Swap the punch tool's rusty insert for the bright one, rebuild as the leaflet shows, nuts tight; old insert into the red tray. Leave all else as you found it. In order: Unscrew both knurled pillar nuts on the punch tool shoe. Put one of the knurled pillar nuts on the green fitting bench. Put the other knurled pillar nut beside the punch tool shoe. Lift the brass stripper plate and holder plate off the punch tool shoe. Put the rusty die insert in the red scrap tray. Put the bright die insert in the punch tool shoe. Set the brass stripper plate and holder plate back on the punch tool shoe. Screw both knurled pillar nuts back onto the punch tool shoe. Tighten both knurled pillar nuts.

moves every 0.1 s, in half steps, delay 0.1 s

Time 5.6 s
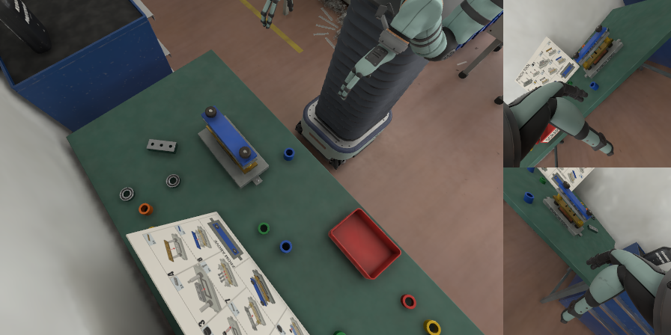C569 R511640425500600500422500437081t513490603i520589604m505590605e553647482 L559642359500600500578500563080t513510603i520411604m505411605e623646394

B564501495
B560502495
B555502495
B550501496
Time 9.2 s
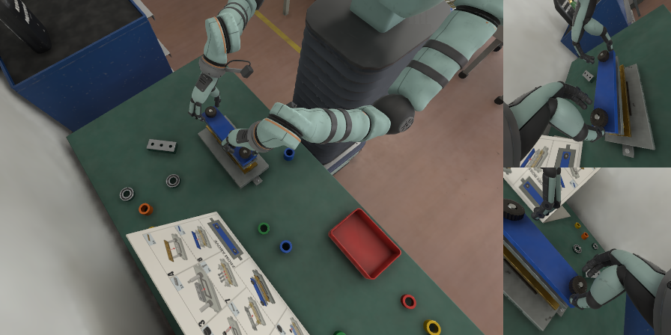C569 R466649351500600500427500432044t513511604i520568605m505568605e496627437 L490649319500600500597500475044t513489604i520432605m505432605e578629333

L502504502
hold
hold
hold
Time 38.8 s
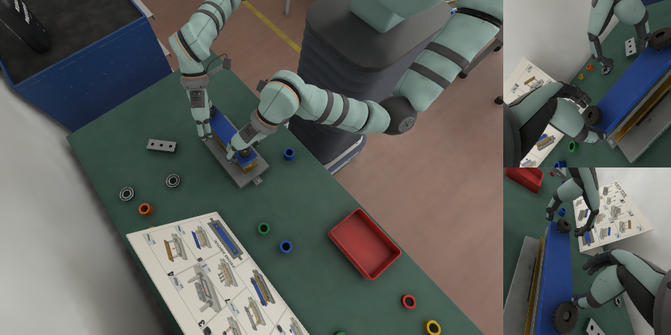C569 R467648339500600500499500400046t512514604i521572605m505572605e488614431 L491648319500600500585500553052t513493604i520428605m505428605e581631333

R510498525t502492500
R503498530t500491500
R495498533t497491500
R485500535t495493500
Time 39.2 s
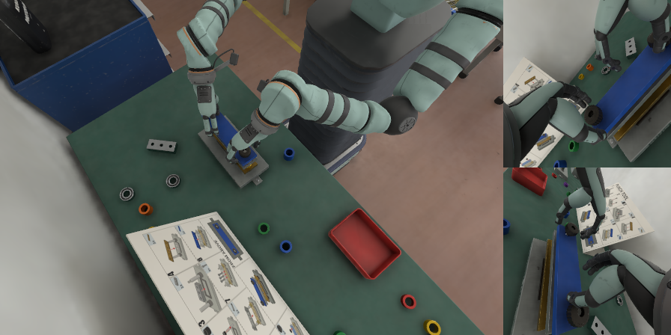C569 R470648343500600500498500400050t518510604i521572605m505572605e487617435 L491648319500600500585500553052t513493604i520428605m505428605e581631333

R477498534t494496500
R482498529t495499500
R496498523t498502500
Rt500504500
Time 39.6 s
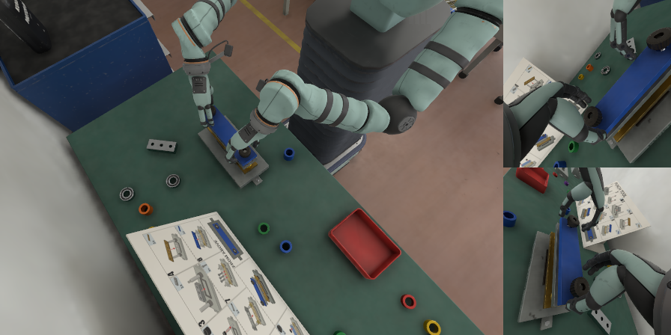C569 R466648350500600500498500400057t512503604i521572605m505572605e485619442 L491648319500600500585500553052t513493604i520428605m505428605e580631333

R503496506
R502496502
hold
hold
hold
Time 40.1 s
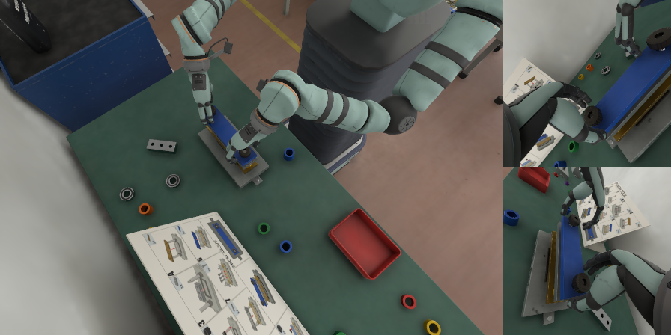C569 R466648351500600500498500400053t512506604i521572605m505572605e485619443 L491648319500600500585500553052t513493604i520428605m505428605e580631333

R502496498
R503496493
R502498489
R502498486
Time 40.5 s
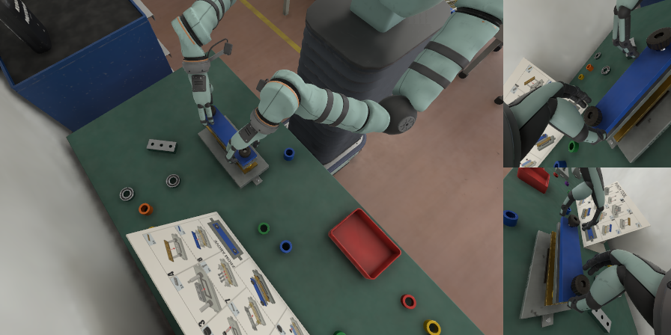C569 R466648350500600500499500400053t512506604i521572605m505572605e486619441 L491648319500600500585500553052t513493604i520428605m505428605e580631333

R501496482
R499496480
R493498485
R486496486t501506500
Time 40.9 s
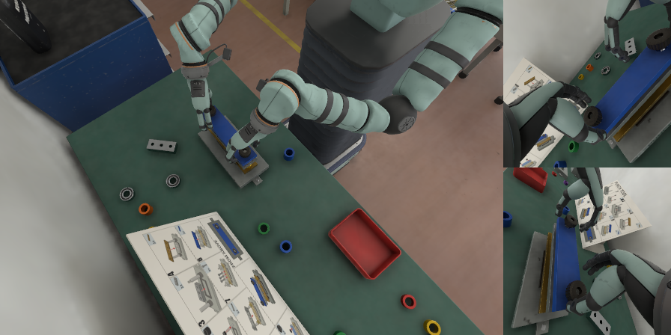C569 R465649346500600500499500400059t512500604i521572605m505572605e486617437 L491648320500600500585500553052t513493604i520428605m505428605e580631333

R487496482t501509501
R494498477t503509501
R504496475t504509501
R513496478t506507500
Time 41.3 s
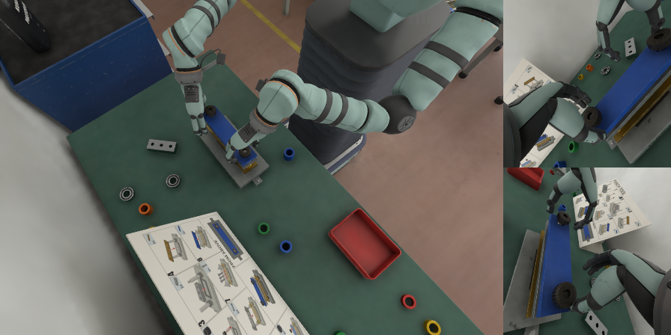C569 R463649341500600500499500400052t509507604i521572605m505572605e487614432 L491648319500600500585500553052t513493604i520428605m505428605e580631333

R522496484t507505500
R525496494t506501500
R525496502t505498500
R522498511t503496500
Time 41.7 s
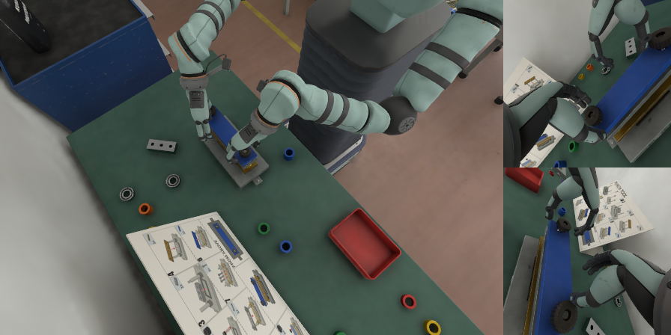C569 R467648339500600500499500400046t515513604i521572605m505572605e488614431 L491648319500600500585500553052t513493604i520428605m505428605e581631333

R517498517t501495500
R510498523t499494500
R502498526t497493500
R492498526t495492500
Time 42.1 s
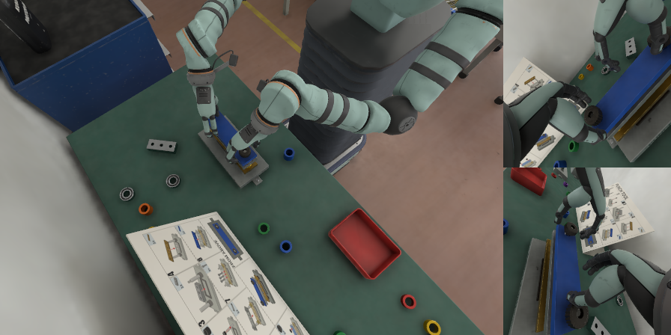C569 R470648343500600500498500400049t519510604i521572605m505572605e487617435 L491648319500600500585500553052t513493604i520428605m505428605e580631333

R481498521t493493500
R476498514t491496500
R474498504t490501500
R476496492t491506500
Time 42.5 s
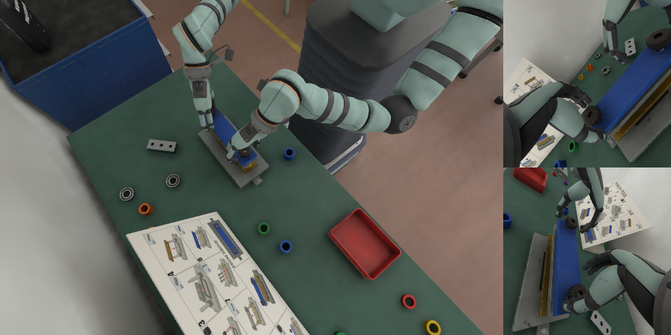C569 R465648346500600500498500400061t512499604i521572605m505572605e486617437 L491648320500600500585500553052t513493604i520428605m505428605e580631333

R485496482t495508500
R494496479t499508500
R505494479t502507501
R511496482t504505501
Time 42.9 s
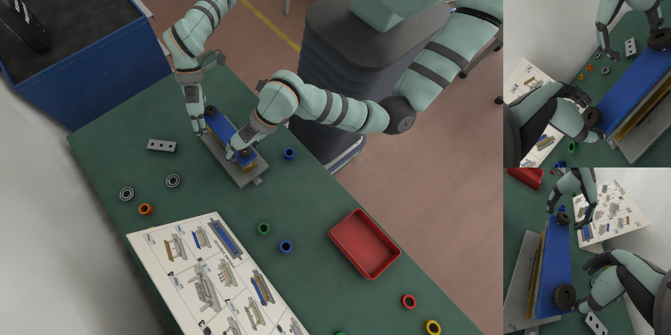C569 R463648342500600500499500400054t506506604i521572605m505572605e486614434 L491648319500600500585500553052t513493604i520428605m505428605e580631333

R518496485t505503501
R523496492t506501500
R525498502t506498500
R524498510t506496500
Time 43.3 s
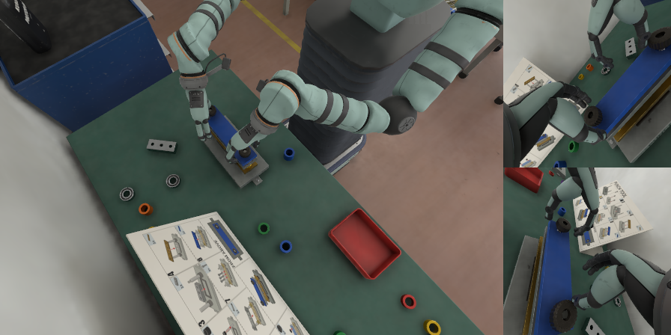C569 R467648339500600500499500400047t512513604i521572605m505572605e488614431 L491648319500600500585500553052t513493604i520428605m505428605e580631333

R517498519t504494500
R510498525t502493500
R501498528t499493500
R492498526t496492500
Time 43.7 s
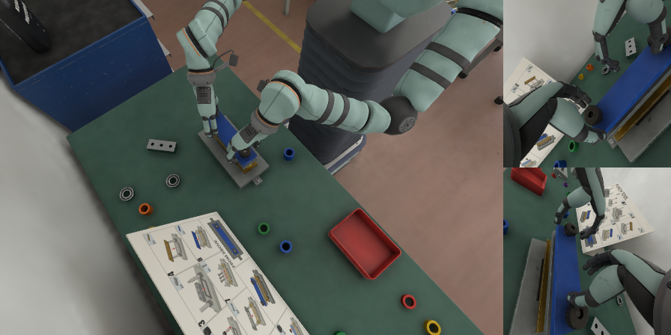C569 R470648343500600500498500400050t519509605i521572605m505572605e487617435 L491648319500600500585500553052t513493604i520428605m505428605e580631333

R481500521t494494500
R476498514t492497500
R474498504t491501500
R477496494t492506500
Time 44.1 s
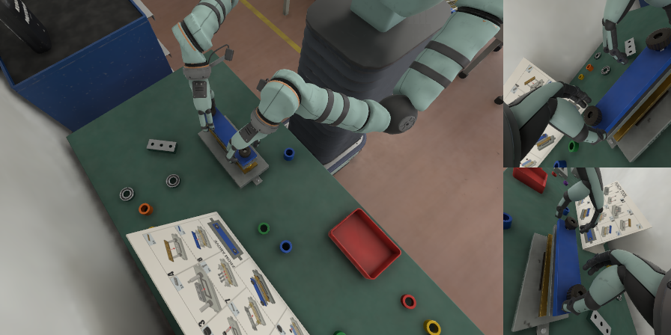C569 R466648346500600500498500400061t515498604i521572605m505572605e486617437 L491648320500600500585500553052t513493604i520428605m505428605e580631333

R485496484t495508500
R494496479t499509500
R502496477t502508500
R511496480t504506500
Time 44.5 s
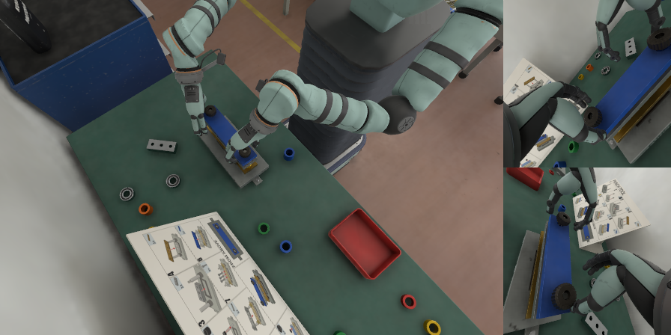C569 R463648341500600500499500400053t507507604i521572605m505572605e486614432 L491648319500600500585500553052t513493604i520428605m505428605e580631333

R518496485t505503501
R523496492t505501501
R525496502t506499501
R524498510t505496500
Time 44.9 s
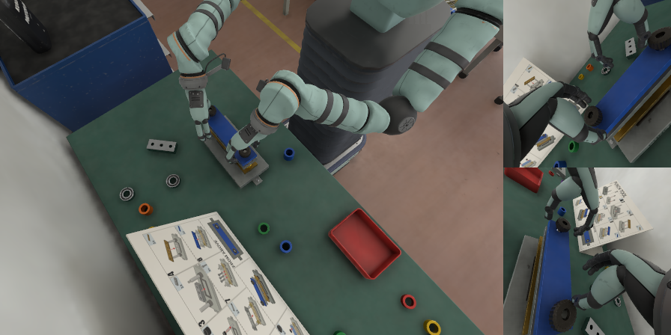C569 R466648339500600500499500400047t510513604i521572605m505572605e487613431 L491648319500600500585500553052t513493604i520428605m505428605e580631333

R519498519t504494500
R512498526t502493500
R503500530t500492500
R495500531t497491500
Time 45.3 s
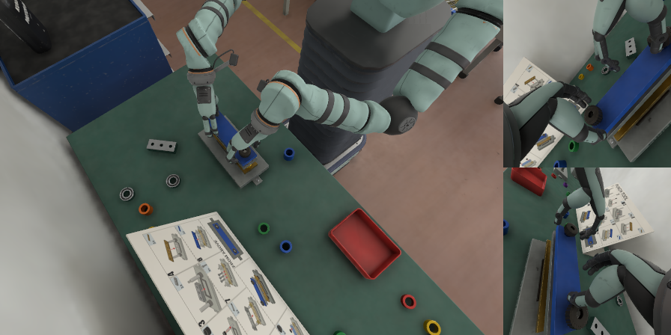C569 R470648343500600500498500400050t518510604i521572605m505572605e487617435 L491648319500600500585500553052t513493604i520428605m505428605e581631333

R485500535t495493500
R479498534t494496500
R484498529t495500500e497508519
R496498523t498503500
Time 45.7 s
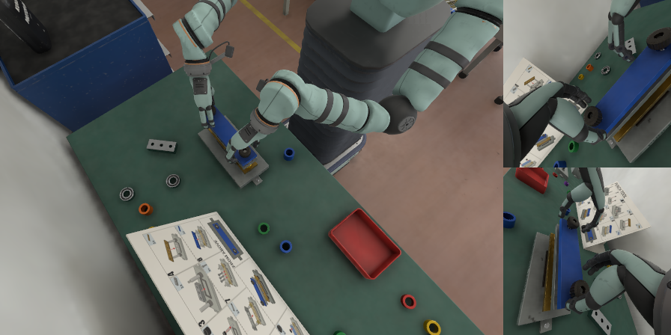C569 R466648349500600500498500400057t513502604i521572605m505572605e486619441 L491648320500600500585500553052t513493604i520428605m505428605e580631333

R500498514t500504500
hold
R502496502
hold
hold
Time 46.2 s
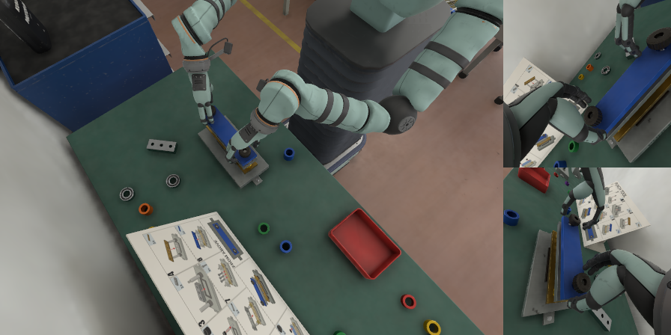C569 R466648351500600500498500400053t512506604i521572605m505572605e486620443 L491648319500600500585500553052t513493604i520428605m505428605e580631333

R502496498
R501496494
R502498489
R502498486
